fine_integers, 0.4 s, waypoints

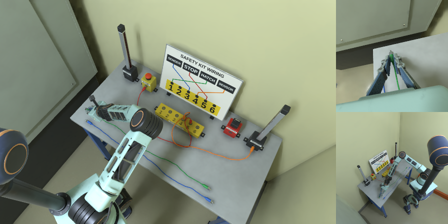R 218 559 879, -25 67 -70, 92 39 5, 13. Base. Camera 197 -212 2088, 28 37 -89, 81 -58 1
21820,55858,87898,-13190,-20400,-6146,1260,0,0,0

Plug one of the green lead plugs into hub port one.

26560,52712,98030,-10991,-24751,-7819,10,-7,3,1
